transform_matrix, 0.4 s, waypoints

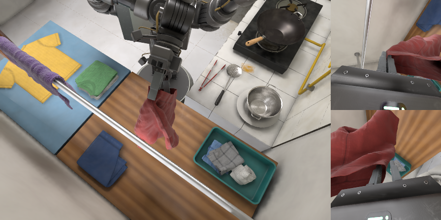R 505 153 1069, 67 26 -69, -70 -9 -71, 24. L 617 136 1276, 86 -12 -50, -49 7 -87, 2. Base. Camera 841 224 1751, -37 -9 -93, -22 98 -1
right matrix: 0.241 -0.700 0.672 0.505 -0.963 -0.085 0.257 0.153 -0.122 -0.709 -0.694 1.069; gripper: 0.024
left matrix: -0.143 -0.491 0.859 0.617 -0.990 0.071 -0.124 0.136 0.000 -0.868 -0.496 1.276; gripper: 0.002
base: 0.000 0.000 0.000

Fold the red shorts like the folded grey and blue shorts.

right matrix: 0.241 -0.700 0.672 0.505 -0.963 -0.085 0.257 0.153 -0.123 -0.709 -0.694 1.069; gripper: 0.000
left matrix: -0.143 -0.490 0.860 0.617 -0.990 0.072 -0.124 0.136 -0.002 -0.869 -0.495 1.276; gripper: 0.000
